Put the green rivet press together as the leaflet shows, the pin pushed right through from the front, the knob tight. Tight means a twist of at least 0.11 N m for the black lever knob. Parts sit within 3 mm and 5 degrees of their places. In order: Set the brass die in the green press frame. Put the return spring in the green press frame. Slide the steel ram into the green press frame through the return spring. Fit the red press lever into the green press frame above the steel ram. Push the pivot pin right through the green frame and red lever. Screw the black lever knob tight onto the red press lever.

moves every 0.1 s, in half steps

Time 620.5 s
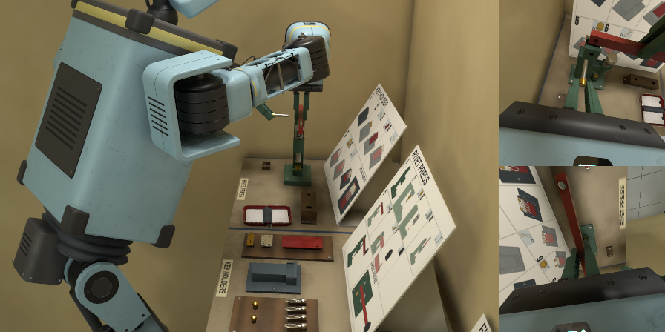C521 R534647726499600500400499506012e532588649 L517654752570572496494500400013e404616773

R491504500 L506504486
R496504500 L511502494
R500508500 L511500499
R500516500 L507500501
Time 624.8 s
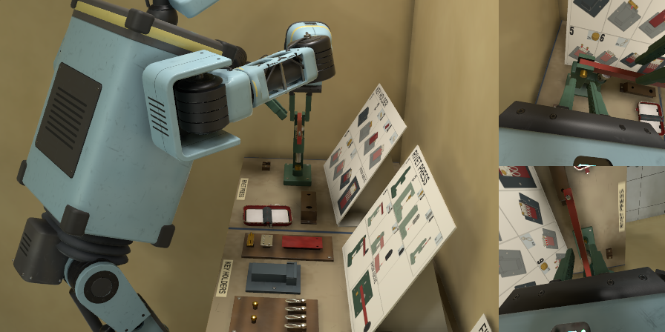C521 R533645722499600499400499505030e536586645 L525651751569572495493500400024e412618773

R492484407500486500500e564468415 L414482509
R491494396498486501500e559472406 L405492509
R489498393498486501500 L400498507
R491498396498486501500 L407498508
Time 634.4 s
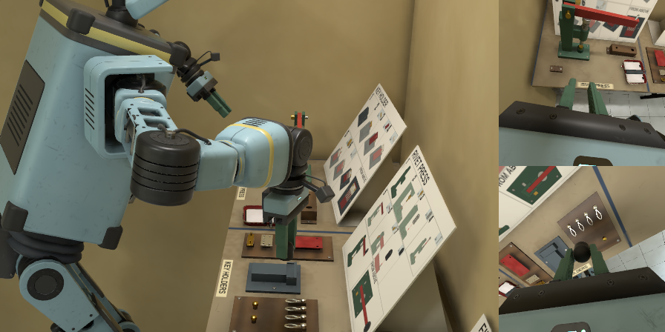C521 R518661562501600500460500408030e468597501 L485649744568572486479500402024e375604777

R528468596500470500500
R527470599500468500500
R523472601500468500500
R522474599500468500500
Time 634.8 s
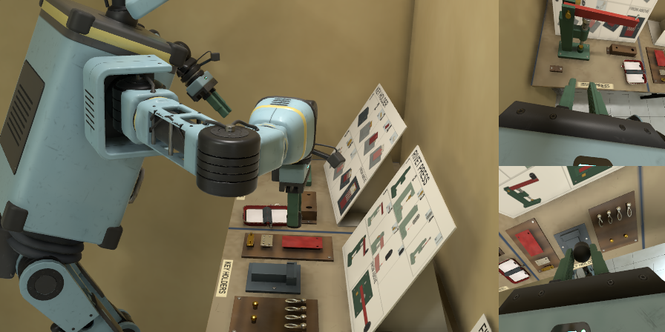C521 R523655584501600500483500401030e492597511 L485649744568572486479500402024e375604777

R519474601502468499500e594488568
R517476602502468499500e588482574
R516478604502468499500e584484583
R516484604500466500500e578490588
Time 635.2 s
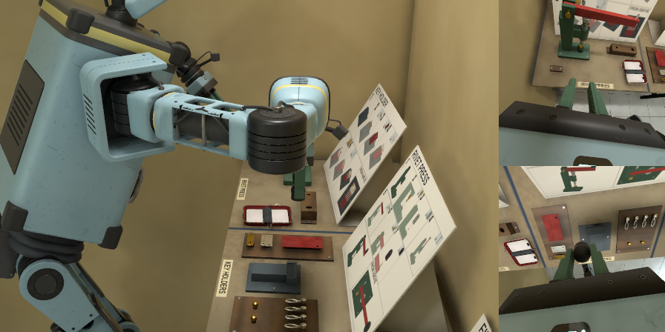C521 R526650607501600500508500400030e511594527 L485649744568572486479500402024e375604777

R514484604500466500500e569488593
R510484605502468499500
R510486605502468499500
R509486604502466499500
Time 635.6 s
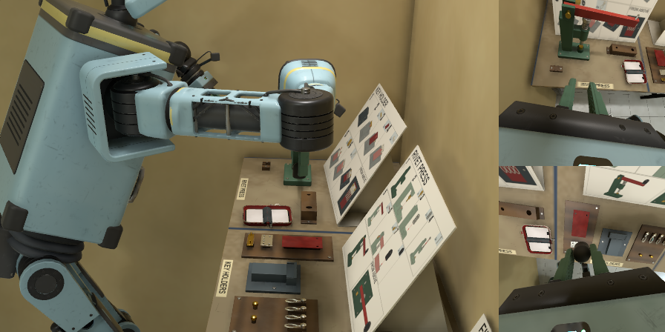C521 R528647630501600501533500406030e524592549 L485649744568572486479500402024e375604777

R509486604500466500500
R510486605500468500500e529488602
R510486605502468499500e521488604
R509486604502466499500e513492602
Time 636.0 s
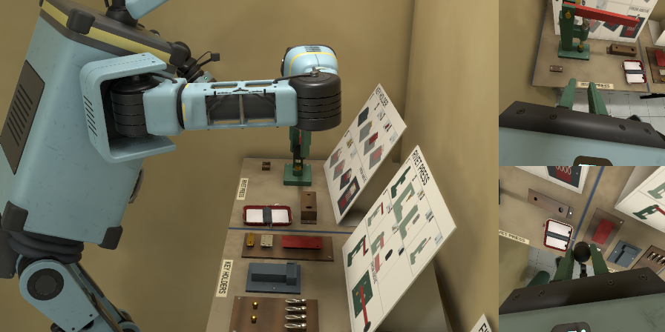C521 R529644653500600501556501417030e530590572 L485649744568572486479500402024e375604777

R509484604502466499500e505492601
R509486604502468499500
R511488603502468499500
R510492601501468497500
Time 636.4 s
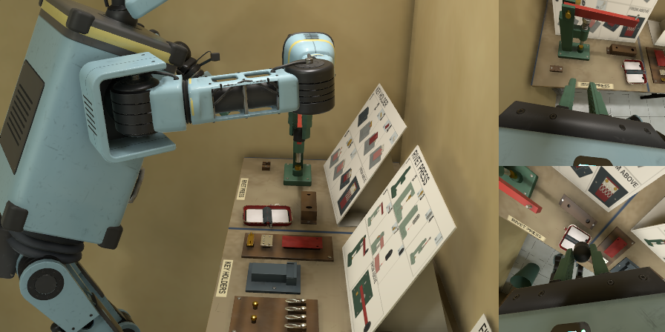C521 R530641676500600501575501434030e530589595 L485649744568572486479500402024e375604777

R511496598501470497500
R510500592502472499500
R509504586502474499500
R509506577501476497500
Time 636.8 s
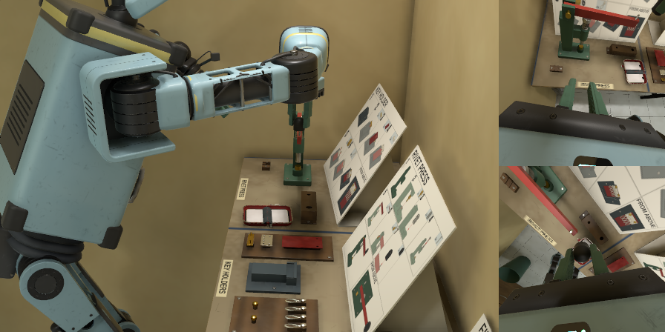C521 R531641694500600502586501449030e523590616 L485649744568572486479500402024e375604777

R507506557501482497500
R505504536500490500500
R505502513500496500500
hold
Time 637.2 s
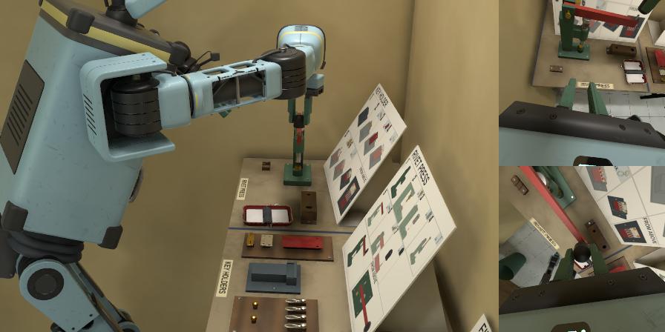C521 R532641703500600502590501457030e518590626 L485649744568572486479500402024e375604777

R502500499
hold
hold
R500504500
R500508500500498500500
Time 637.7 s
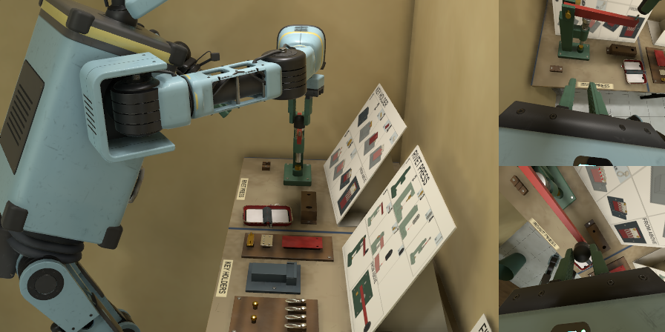C521 R532642703500600502590501457030e518590626 L485649744568572486479500402024e375604777

R501510502
R503510501
R502512499
R500512500
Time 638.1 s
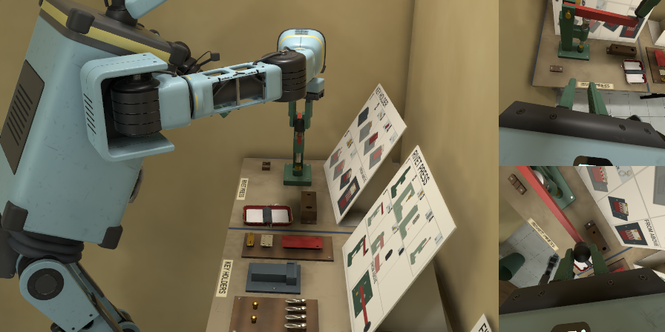C521 R532644703500600502591501458030e518592626 L485649744568572486479500402024e375604777

R500510500
R500510500
R500512500
R500510500
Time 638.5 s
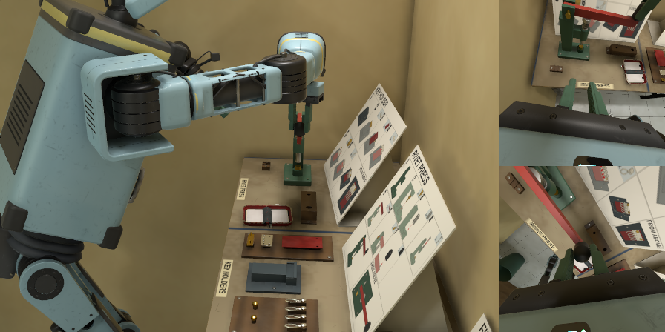C521 R532646703500600502591501458030e518593626 L485649744568572486479500402024e375604777

R498506501
hold
hold
R500500500500500500500
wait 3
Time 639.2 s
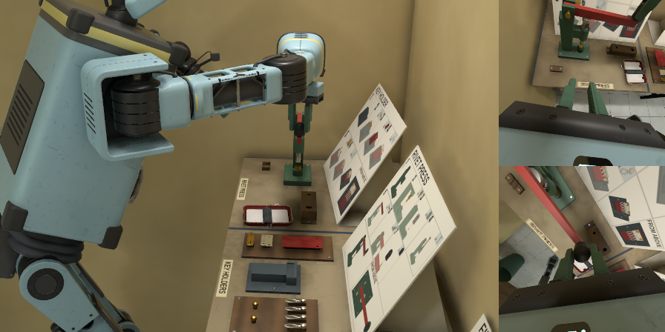C521 R532647703500600502591500458030e518593625 L485649744568572486479500402024e375604777

R501502502501544502508
R501504502502588504500
R501502502501604502500
R501502502501608502500
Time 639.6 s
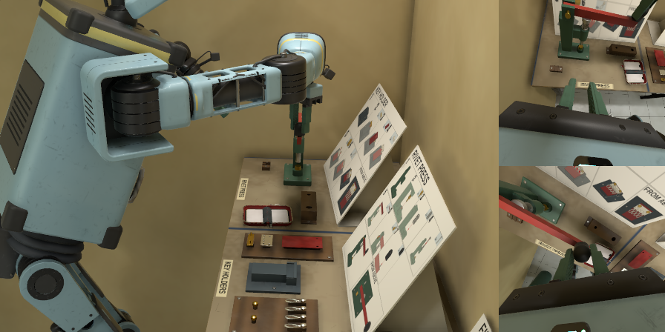C521 R532647703500600502557501418031e518593626 L485649744568572486479500402024e375604777

R499500503503608501500
R501500502503608501500
R501500502504608503500
R499500503504608503500
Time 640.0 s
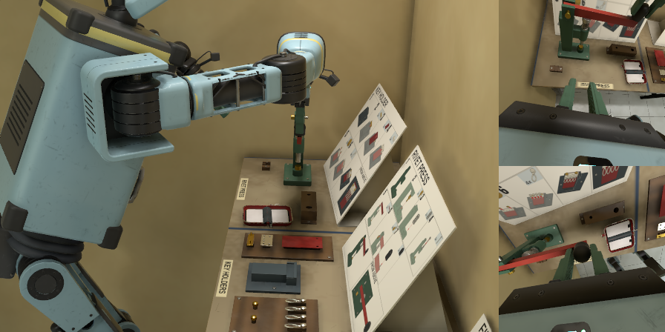C521 R533647703500600502489502401031e518593626 L485649744568572486479500402024e375604777

R499500503503606501500
R499500503501606502500
R502500504501608502500
R502500504503608501500
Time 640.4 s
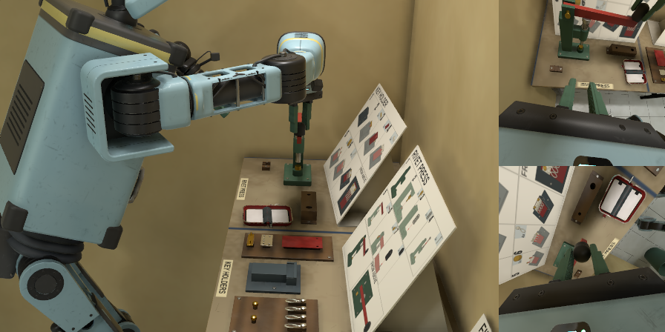C521 R532647703500600501415501448031e518593626 L485649744568572486479500402024e375604777

R501500502503606501500
R501500502503606501500
R501500502503608501500
R502500504503608501500e499488503
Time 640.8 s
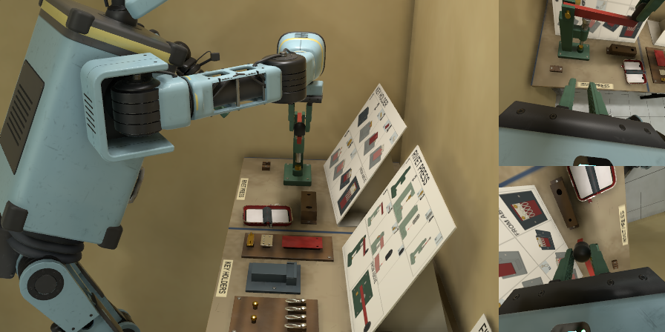C521 R532647703500600502403499526031e518593626 L485649744568572486479500402024e375604777

R502500504501608502500
R501500502501608502500
R501500502501608502500
R501500502501608502500
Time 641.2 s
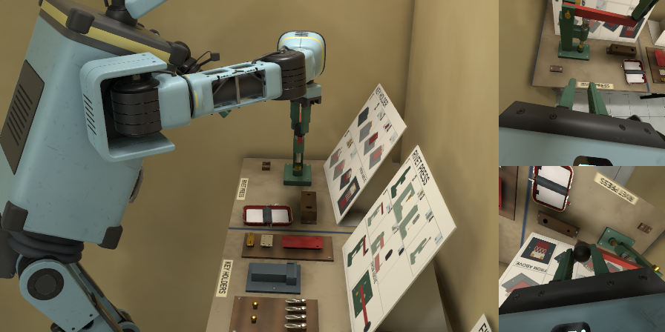C521 R533647703500600502453498588031e518591626 L485649744568572486479500402024e375604777

R501500502501606502500
R501500502501606502500
R501500502501608502500
R501500502501608502500
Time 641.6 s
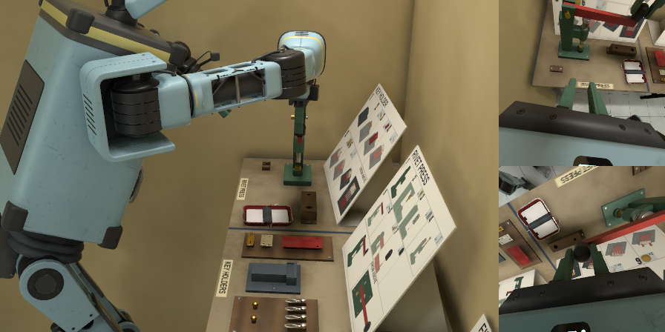C521 R533647703499600502532498595031e518591626 L485649744568572486479500402024e375604777

R501500502501608502500
R501500502503606501500
R501500502503606501500
R501500502501592502510
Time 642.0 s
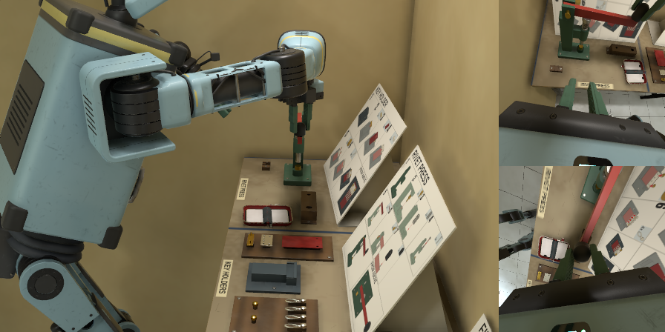C521 R533647703500600502590499543031e518590626 L485649744568572486479500402024e375604777

R498500501500518500508
R498500501499436498500
R500500500499398498500
R498500501499390498500
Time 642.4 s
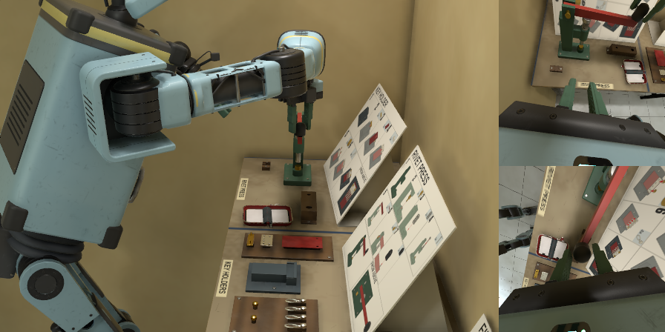C521 R532647703500600502576499565039e518590626 L485649744568572486479500402024e375604777

R497500499499390498500
R497500499498390496500
R500500500498392496500
R500500500499390498500
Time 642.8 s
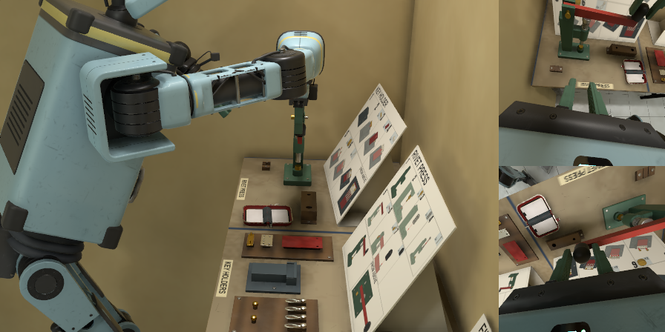C521 R532647703500600502504498600039e518591626 L485649744568572486479500402024e375604777

R500502500499390498500
R500500500499392498500
R500500500499392498500
R500500500499390498500
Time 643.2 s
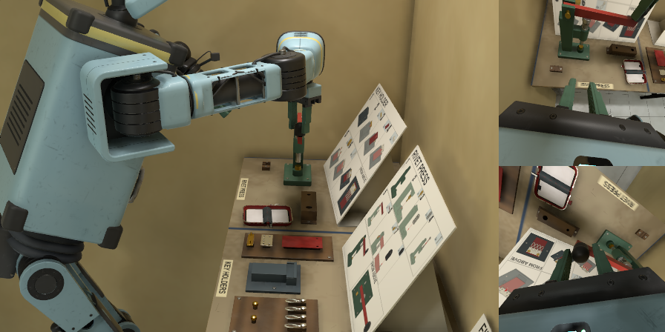C521 R532647703500600502437499577039e518592626 L485649744568572486479500402024e375604777

R500500500499390498500
R500500500499392498500
R500500500499392498500
R500500500499390498500
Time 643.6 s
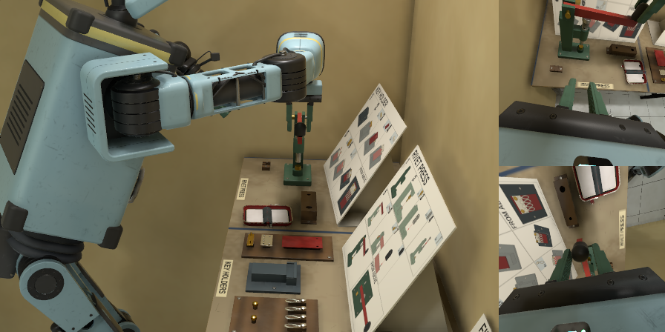C521 R532647703500600502400500495039e518592626 L485649744568572486479500402024e375604777

R500500500499390498500
R500502500499392498500
R500500500499392498500
R500500500499390498500
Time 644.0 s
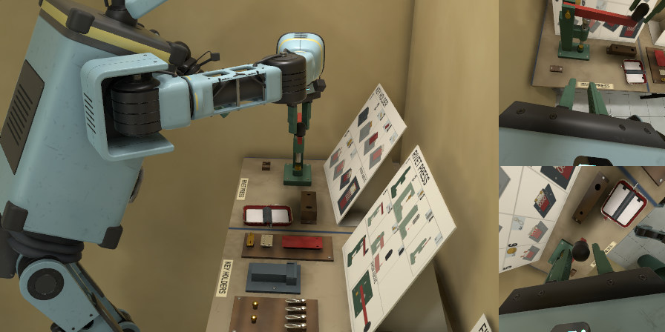C521 R532647703500600502436502423039e518593626 L485649744568572486479500402024e375604777

R500500500499390498500
R500500500499392498500
R500500500499392498500
R500500500499390498500
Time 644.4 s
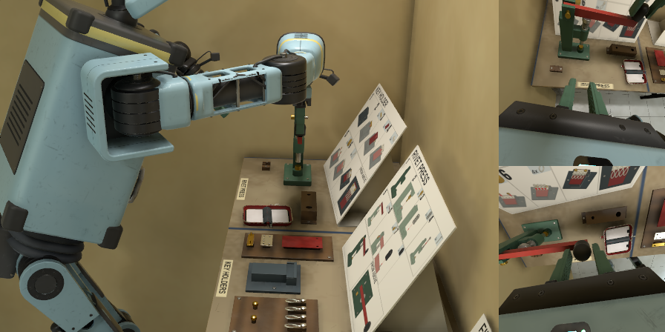C521 R532647703500600502513502401039e518593626 L485649744568572486479500402024e375604777

R500500500499390498500
R500500500498392496500
R500500500498390496500
R500500500499398498500
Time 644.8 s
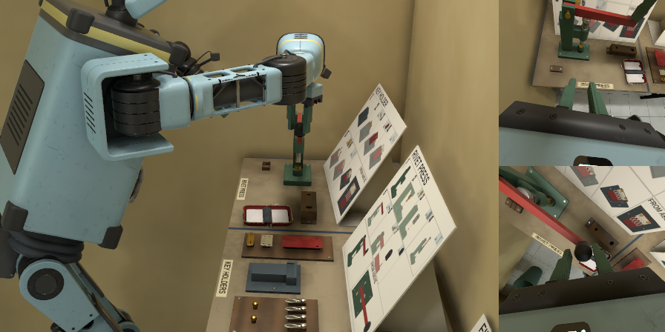C521 R532647703500600502582501443039e518594626 L485649744568572486479500402024e375604777

R500500500500438500500
R500500500500478500500
hold
hold
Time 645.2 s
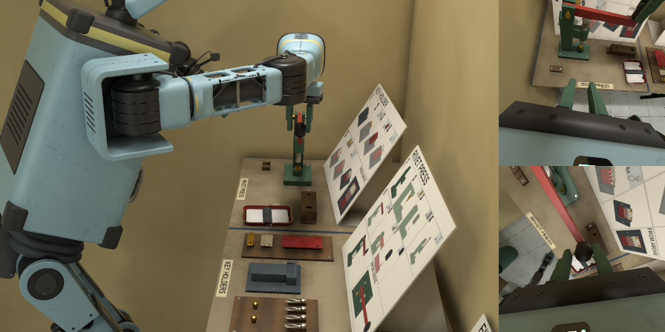C521 R532647703500600502595501468039e518594626 L485649744568572486479500402024e375604777

R500500500500546500489
R500500500501592502500
R500500500501608502500
R500500500501610502500
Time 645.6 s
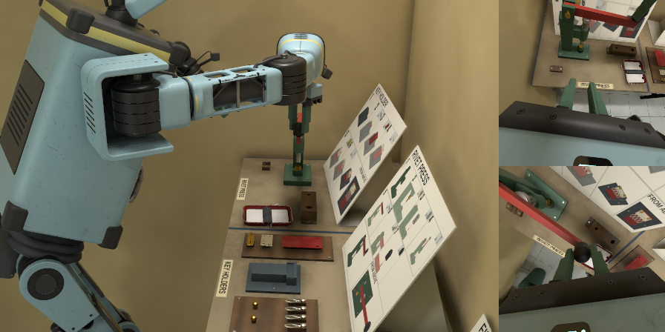C521 R532647703500600502565502424031e518594626 L485649744568572486479500402024e375604777

R500500500501610502500
R501500502501610502500
R501500502501610502500
R499500503503608501500
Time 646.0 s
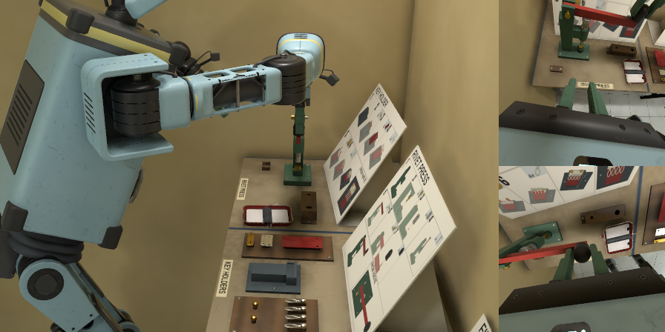C521 R532647703500600502487502401031e518594626 L485649744568572486479500402024e375604777

R499500503503608501500
R499500503504610503500e502492499
R499500503502610504500
R499500503501610502500
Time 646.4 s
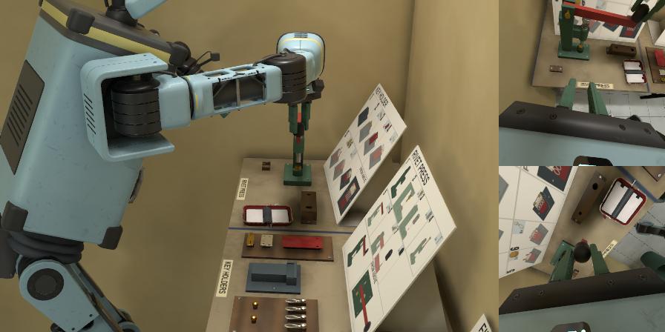C521 R532647703500600502424501434031e518593626 L485649744568572486479500402024e375604777

R499500503503608501500
R499500503503608501500
R502500504503610501500
R502500504501610502500
